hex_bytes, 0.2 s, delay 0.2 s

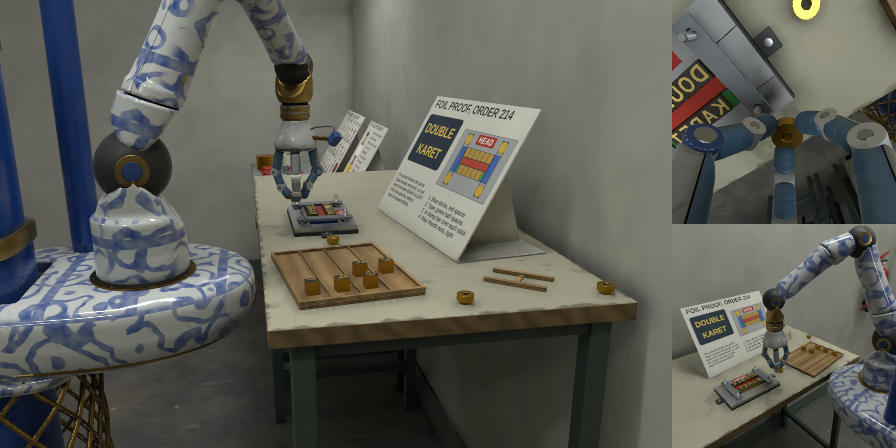R -84 268 1226, -1 100 -1, -85 -1 -53, 19, tips 0 -15 146, 16 9 146, -16 10 146. Base. Camera 359, 0 26 96, 100 2 0

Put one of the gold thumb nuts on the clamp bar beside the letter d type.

7D37A58038077FD742F79800800800800800800800800800800800800
